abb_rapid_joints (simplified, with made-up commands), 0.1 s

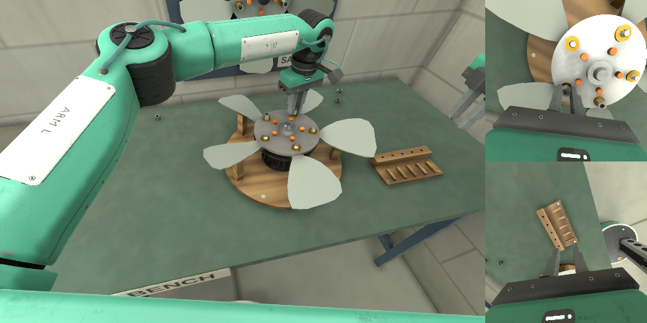R joints 111 70 -99 97 -82 99 116, 555 -474 207, 0 1 -100, -100 -2 0, 26. L joints 99 -7 -100 52 -76 86 88, 676 -125 131, 0 0 -100, -50 87 0, 16. Torso joints 608. Base. Head 3 50. Camera 134 1 532, 64 3 -77, 5 -100 0
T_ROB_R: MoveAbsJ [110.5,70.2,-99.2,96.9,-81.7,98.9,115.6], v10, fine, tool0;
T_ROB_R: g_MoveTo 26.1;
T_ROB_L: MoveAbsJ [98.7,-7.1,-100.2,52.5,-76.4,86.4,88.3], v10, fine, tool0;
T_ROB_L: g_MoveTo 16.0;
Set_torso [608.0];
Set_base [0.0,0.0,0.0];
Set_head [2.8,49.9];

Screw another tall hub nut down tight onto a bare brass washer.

T_ROB_R: MoveAbsJ [110.5,70.3,-99.2,96.9,-81.7,98.9,115.6], v10, fine, tool0;
T_ROB_L: MoveAbsJ [98.0,-7.0,-98.7,52.7,-78.1,87.3,58.7], v60, fine, tool0;
T_ROB_L: g_MoveTo 0.0;
Set_head [2.6,49.9];
